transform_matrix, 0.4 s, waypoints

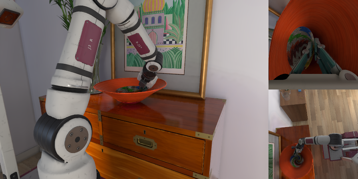R 830 66 70, 50 53 -69, 14 -83 -54, 5. Camera 25 -390 306, 82 52 -24, 53 -85 -3
matrix: 0.856 0.138 0.498 0.830 -0.175 -0.830 0.530 0.066 0.487 -0.541 -0.686 0.070; gripper: 0.005

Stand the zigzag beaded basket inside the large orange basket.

matrix: 0.859 0.144 0.492 0.830 -0.159 -0.837 0.523 0.067 0.487 -0.527 -0.696 0.068; gripper: 0.030
